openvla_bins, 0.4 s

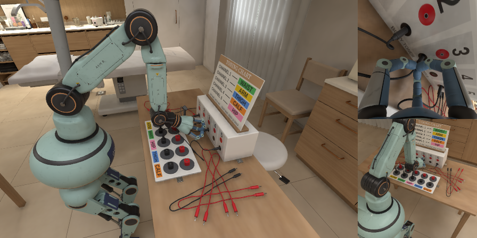R 122 58 910, 84 30 46, 46 9 -89, 1, tips 0 -10 132, 5 3 128, -9 5 132. Base. Camera 612, -2 -82 -57

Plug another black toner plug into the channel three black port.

121 128 126 128 128 128 0 128 114 137 142 136 140 113 136 142 128 128 128
